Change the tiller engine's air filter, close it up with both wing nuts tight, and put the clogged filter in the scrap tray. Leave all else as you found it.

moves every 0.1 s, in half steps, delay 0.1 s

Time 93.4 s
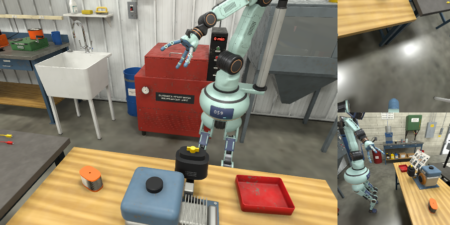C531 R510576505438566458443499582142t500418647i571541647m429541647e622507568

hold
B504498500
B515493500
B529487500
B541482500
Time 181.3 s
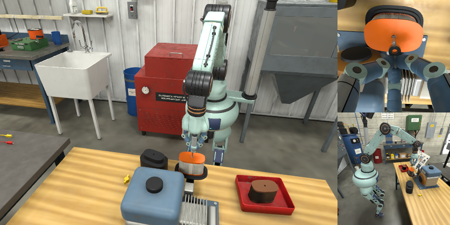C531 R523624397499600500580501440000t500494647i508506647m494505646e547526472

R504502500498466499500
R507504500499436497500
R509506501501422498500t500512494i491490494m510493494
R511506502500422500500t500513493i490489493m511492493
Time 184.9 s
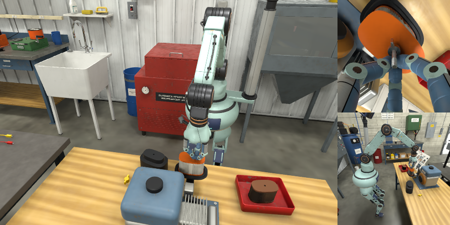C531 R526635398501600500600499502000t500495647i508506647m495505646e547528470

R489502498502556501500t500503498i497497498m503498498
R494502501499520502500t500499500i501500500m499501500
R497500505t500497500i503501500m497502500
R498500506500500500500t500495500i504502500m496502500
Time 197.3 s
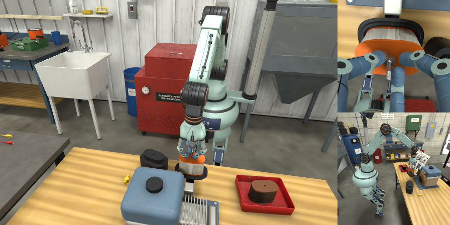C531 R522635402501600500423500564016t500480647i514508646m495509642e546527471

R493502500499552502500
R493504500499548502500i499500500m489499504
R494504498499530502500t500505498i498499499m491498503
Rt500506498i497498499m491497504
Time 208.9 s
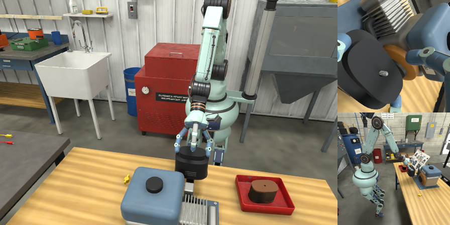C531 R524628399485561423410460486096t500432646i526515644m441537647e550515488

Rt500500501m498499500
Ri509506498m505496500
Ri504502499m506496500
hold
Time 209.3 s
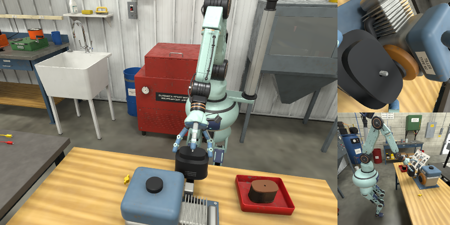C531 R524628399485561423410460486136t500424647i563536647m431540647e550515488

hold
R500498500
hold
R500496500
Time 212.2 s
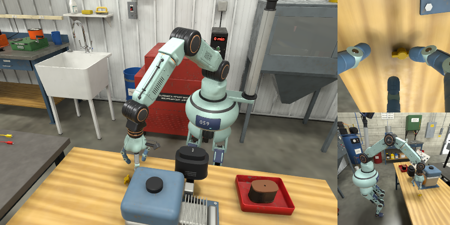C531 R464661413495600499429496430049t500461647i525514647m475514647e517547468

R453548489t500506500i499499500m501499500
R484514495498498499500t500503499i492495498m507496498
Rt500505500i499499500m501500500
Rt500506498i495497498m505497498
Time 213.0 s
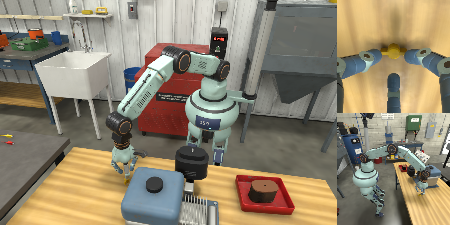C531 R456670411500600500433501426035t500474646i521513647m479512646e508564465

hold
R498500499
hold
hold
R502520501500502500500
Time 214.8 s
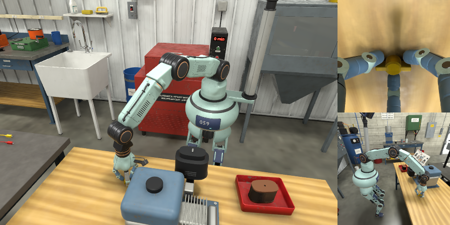C531 R456680411500600500432500427028t500478646i519511647m481511647e506571464

Rt500504500i495498500m505498500
Rt500504500i495497500m505498500
Rt500505500i499500499m501500499
Rt500505500i500500499m500500499
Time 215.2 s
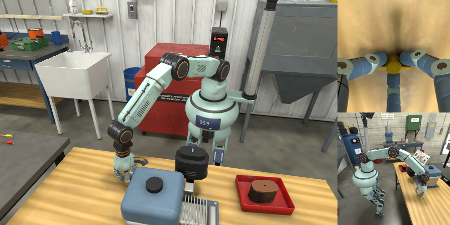C531 R456680411500600500432500427021t500481647i515509647m484509648e506571464

Rt500501499i497499498m504498498
Rt500505497i489494496m512492495
Rt500510494i483490491m519488490
Rt500515492i480490488m522487487
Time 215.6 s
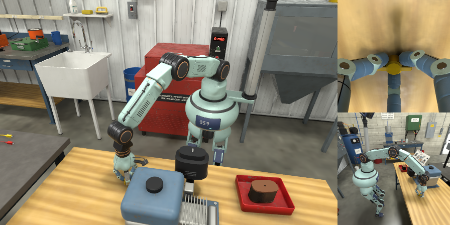C531 R456680411500600500432500427018t500483646i514507646m485509647e506571464

Ri481492489
Rt500514493
Rm520488488
hold
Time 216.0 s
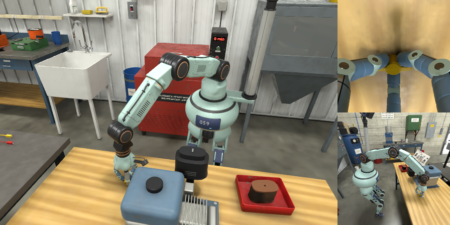C531 R456680411500600500432500427015t500485646i513506646m486508647e506571464

hold
hold
hold
R502500501i481493490
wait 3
R500482500t500513494i480493489m520487488
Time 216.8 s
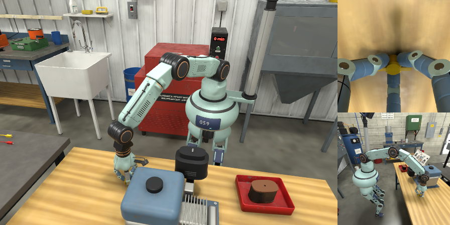C531 R456680411500600500432500427015t500485646i513506646m485508647e506571464

R500462500
R500452500
R500458500
R498474499
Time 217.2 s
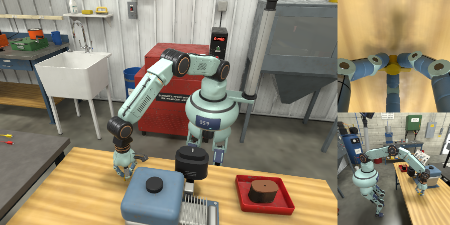C531 R456673411500600500432500427015t500485646i512507646m484508647e507566465

hold
hold
R500500500
R507494500500498500500
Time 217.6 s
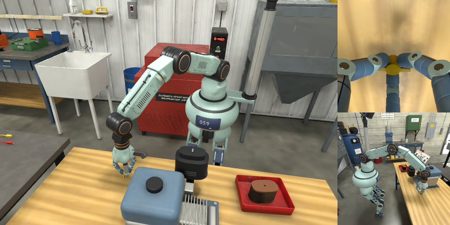C531 R456670411500600500432500427015t500485646i512507646m484507647e507565465

R536464495500480500500
R567430491501460498500t499513493m522489487
R583416488502448497500
R586416488502442497500
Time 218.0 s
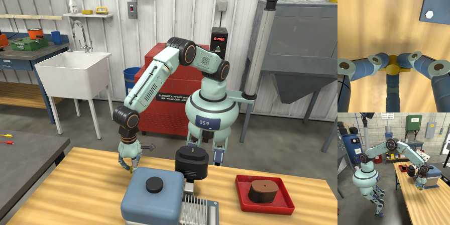C531 R466660409500600500448501414015t500485646i512507646m484508647e513556466

R584416487501436498500
R586414488501430498500
R587414489500428500500
R586416488500428500500
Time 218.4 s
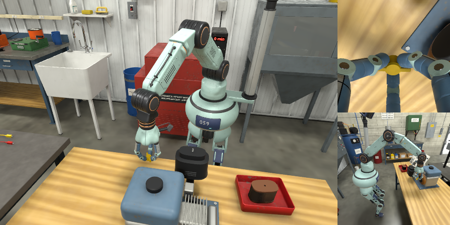C531 R484642407500600501495501400015t500485646i512507646m485508647e525540469

R583416488499428502500t499512494
R584420487497430501500
R593432488497430501500
R598450486500434500500
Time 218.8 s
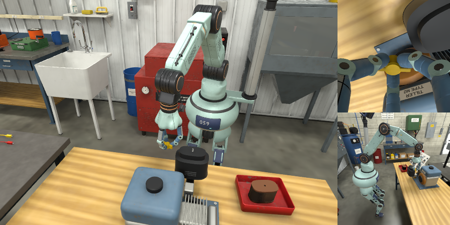C531 R503624405498600499547500412015t500485646i512507646m485508647e538527475

R599474485504440498500
R591500487505450496500
R557522491502470497500
R520530498t499512494
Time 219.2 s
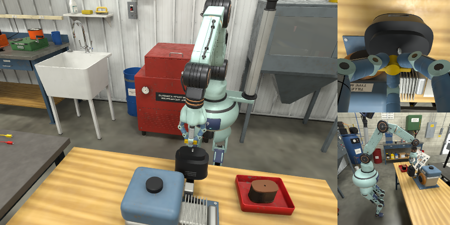C531 R523620402499600500579501438015t500485646i512507646m485508647e548522477

R502522501t499512495
Rt499512495i482493490
Rt499512494
Rt499512494
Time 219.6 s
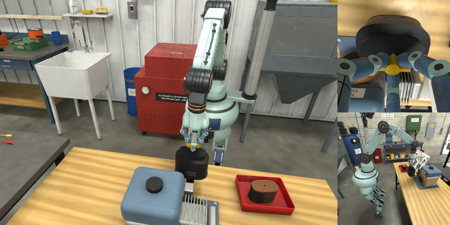C531 R524624402500600500580500439015t500485646i512507646m485508647e548523476

R500500500500492500500t499512494
R498504499501452498500t499512494
R497508501501410498500t498512494m522489487
R497508501501390498500t498512494
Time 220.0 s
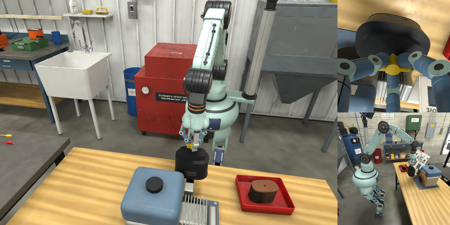C531 R524625402500600500592500461015t500485646i512507646m485508647e548523476

R497508501500388500500t498512494
R498506499498388499500t498512494
R498504499498386499500t498512494
R498504499500386500500t498512494
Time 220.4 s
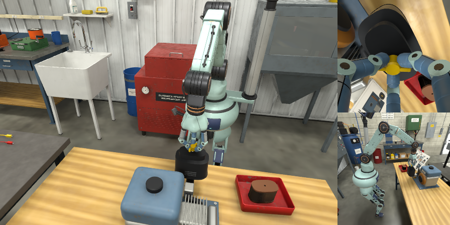C531 R524626402500600500590500543015t500485646i512507646m485508647e547524475

R498506499500394500500t498512494
R501506498500436500500t498512494
R500506500500478500500t498512494
Rt498511494
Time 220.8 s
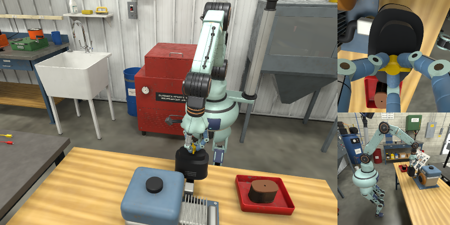C531 R524627402500600501549500587015t500485646i512507646m485508647e547524474

Rt498511495i482493490
R500502500500500500500t498511495
Rt498511495
R500502500500506500500t498511494i483493490
R500502500500534500500t498510495i484494491m520490488
R500502500500564500500t499509496i484495492m519490489
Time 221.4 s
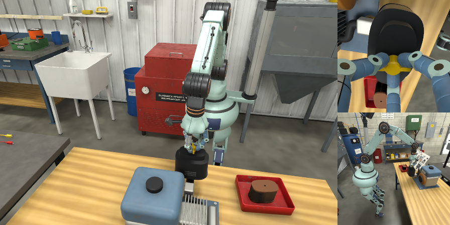C531 R524627402500600500550500586015t500485646i512507646m485508647e547524474

R500502500499584502500t499508496i484496492m518490490
R500502500501594503500t499508496i484496492m517490490
R500502500502598501500t499508496i485497492
R500502500500598500500t499508497i485497493
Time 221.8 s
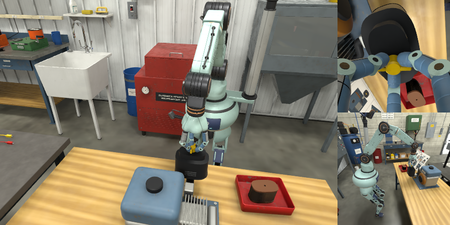C531 R524627402500600500589500545015t500485646i513506646m486509647e547524475

R502502501500598500500t499508497m516490491
R502502501502590501500t499506498i489497495m512492494
R500502500502558501500t500502499i496499498m504497498
Rt500499500i501501500m499501500
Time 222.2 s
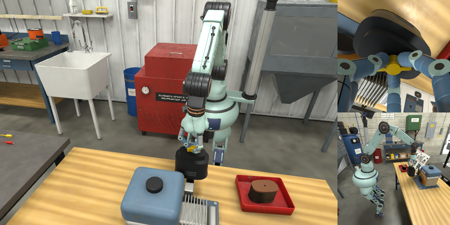C531 R524627402500600500597500475016t500485646i513506646m485509647e547524475

Rt500497500i502502500m497502500
Rt500495500i504503500m496502500
Rt500482500i516510500m485508499
Ri518512500
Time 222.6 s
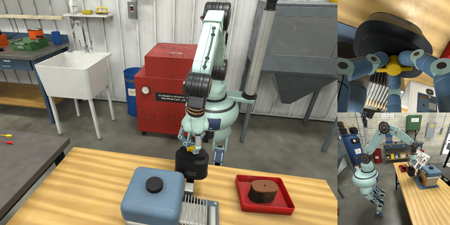C531 R524628402500600500594500467022t500482646i516507646m483511647e547524474

Rt500488500i512508500m490505499
Ri504503500m496502500
hold
hold
hold
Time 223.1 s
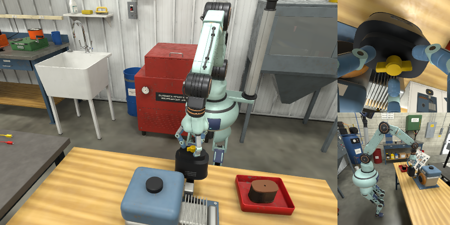C531 R524628402500600500594500467053t500466646i530517646m470518646e547524474

R500498500
hold
R501498498
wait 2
R498498499
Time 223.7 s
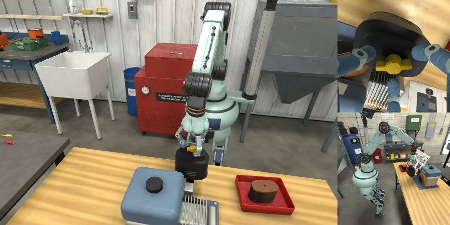C531 R524627402500600500594500467053t500466646i530517646m470518647e547524474

hold
R501498498
R499498502
R485498516
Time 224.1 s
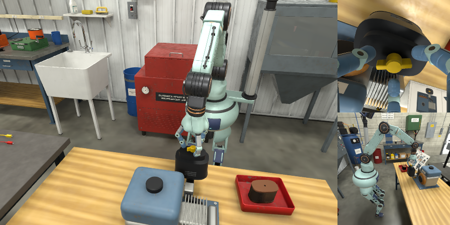C531 R524627402500600500594500467053t500466646i530517646m470518647e547524474

R472498525
R471498494500504500500
R481500455500508500500
R518502445500508500500
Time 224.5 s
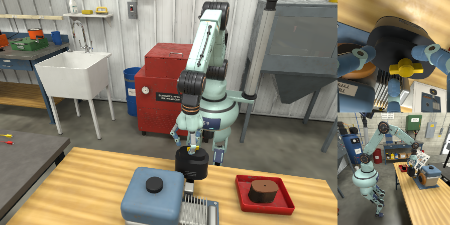C531 R519626402500600500594500465053t500466646i530517646m470518647e546524475

R554502463500508500500
R563500504500508500500i494501499
R551500546500508500500i495502500
R507498564498508499500i498501500
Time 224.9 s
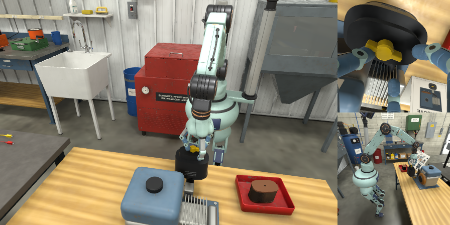C531 R528627398500600501592500460055t500463647i531517646m470518647e548526472

R467498560500508500500i499501500
R441498519500508500500
R437502477500508500500
R464502444500510500500m501495499
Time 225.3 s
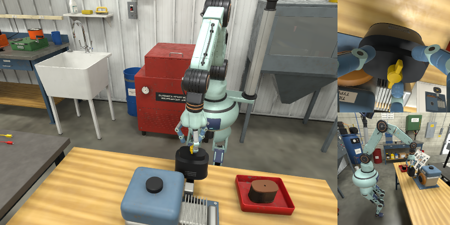C531 R521626406500600500589500455055t500465647i529517646m470523647e548521478

R507502433500510500500m501494499
R548500457500508500500i500501500m500498500
R567500491499508502500i494501499
R551500535499508502500i494502499
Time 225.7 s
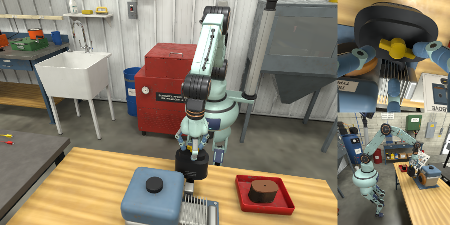C531 R525627396500600500586500449054t500465647i532517647m470517646e546527471

R519500564500508500500i498501500
R479500563501508498500
R445498534501508498500t500503500
R438500487501508498500t500501500
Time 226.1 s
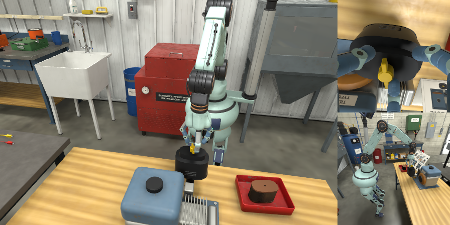C531 R526626407500600500583500444055t500465647i530518646m470521647e549521478

R451502450502510501500m502494499
R495502437502510501500t500499500m501494499
R540502445499508502500m500498500
R564500481497508501500i494501500m500499500
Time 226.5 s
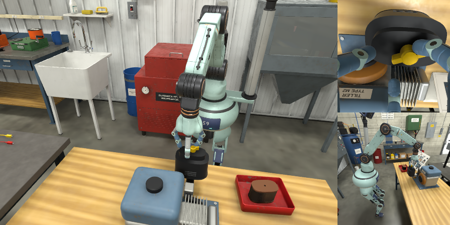C531 R520627398500600501579500439056t500466647i536514647m470517646e545527472

R562500525500508500500i494502499
R528498558500508500500i498501500
R492500568500510500500t500504499i499501500
R453500541500510500500t500503499
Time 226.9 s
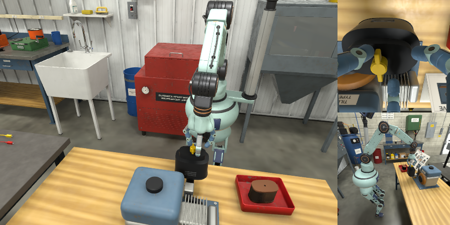C531 R529627404500600500576500434054t500464647i529517646m470517646e550523475

R433500501500508500500t500501500
R447502460501508498500m501495500
R479502435500508500500m500495500
R528502444502508501500m500498500
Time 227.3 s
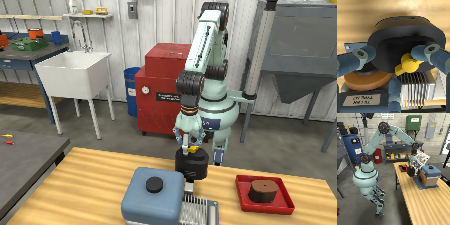C531 R518627402501600500571500430054t500466647i532515647m471519647e545524475

R562500466499508502500i495501499
R562500511499508502500i494502499
R540500549500508500500i498501500
R500500540
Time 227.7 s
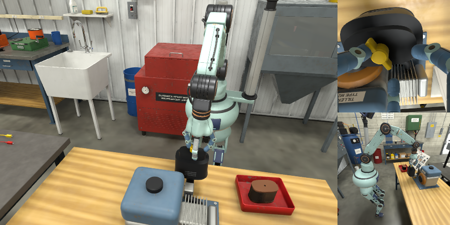C531 R528627399500600501567501426055t500462647i530516646m470517647e549526472

R464498508t500503499
R465500495
R483502497t500501500
Rt500499500
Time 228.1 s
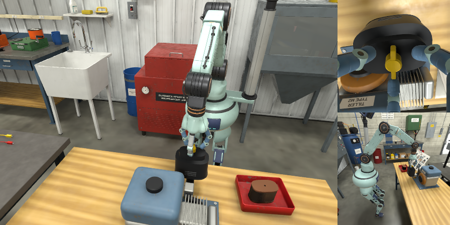C531 R524627402500600501566500425053t500466646i530517647m470517647e547524474

hold
R506500499
R521500492
R536500492499502502500
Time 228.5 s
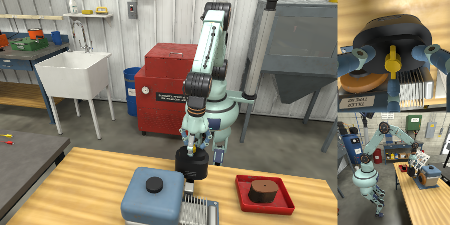C531 R525627401500600501566500425053t500465646i530517647m470517647e547524474

R522500521499504502500
R494498551498506499500
R457498539498508499500
R434500503500508500500m500499500
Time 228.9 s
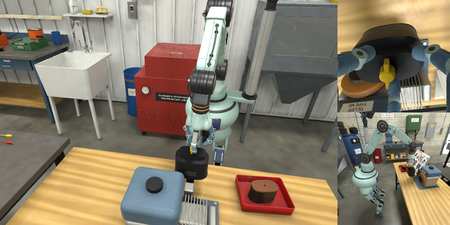C531 R527627407500600499563499423056t500465646i530517647m469522647e549521478

R446502461503508499500m502494499
R481502436503508499500m501494499
R527502442499508502500m500498500
R560502465499510502500i495501499m500499500
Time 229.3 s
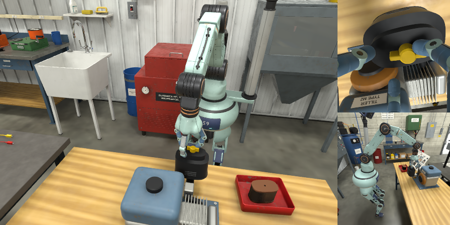C531 R519627399500600501559500419056t500465646i536514647m471517646e545526473

R561500512499510502500i495502499
R542500553500508500500t500501500i498501500
R504498564498508499500i499501500
R461498554500508500500t500503500
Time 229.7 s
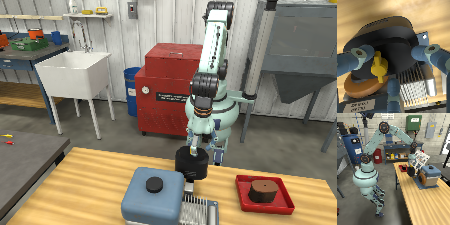C531 R530627403500600500554500416054t500464647i530517647m470517647e550523475

R438500513501508498500t500501500
R436502474501510498500m502495499
R471502444500510500500m501494499
R516500434501508503500m500498500
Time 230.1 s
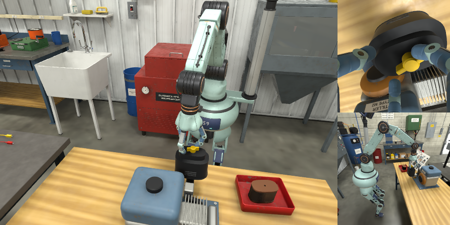C531 R518627403501600500548500412055t500466647i534515647m471519646e546523476

R550500458501508503500
R568502498500508500500i495503500
R548500544498508499500i498501500
R518500568498510499500
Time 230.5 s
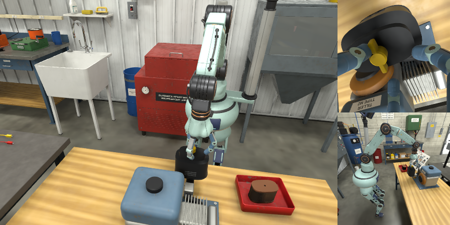C531 R528627398500600500543500410055t500463647i530517647m470517647e548526472

R472498556500510500500
R439500525500508500500
R434502484501508498500m502495499
R458500447500508500500i501500500m501494499
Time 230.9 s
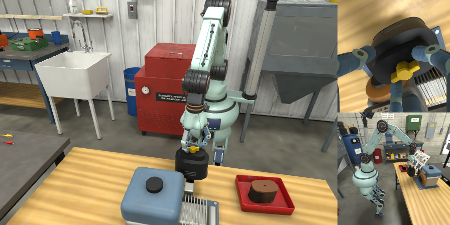C531 R521627407500600499537500407054t500466647i529518647m470520647e548521478

R504502437502508501500m500498500
R544502445499510502500i495501499
R562502487499510502500i494502499
R560498533500508500500i497501500
